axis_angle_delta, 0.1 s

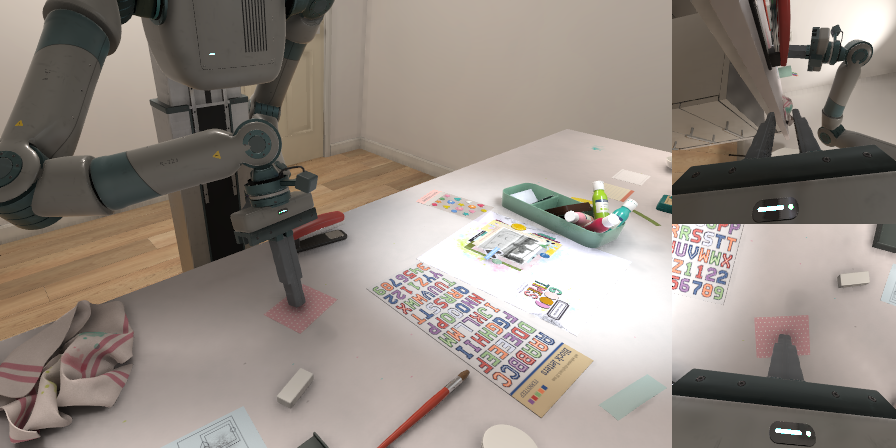R 577 -178 16, 31 2 -95, 8 -100 0, 0. L 294 -103 17, 70 -72 1, -3 -2 100, 32. Camera 1046 -497 465, -66 57 -48, 65 76 2

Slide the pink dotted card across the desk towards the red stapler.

right position: -1.4 -0.3 -0.7; rotation: -0.05 1.00 0.00 1.9
left position: -0.1 -0.1 -0.2; rotation: -0.42 0.60 -0.68 0.4
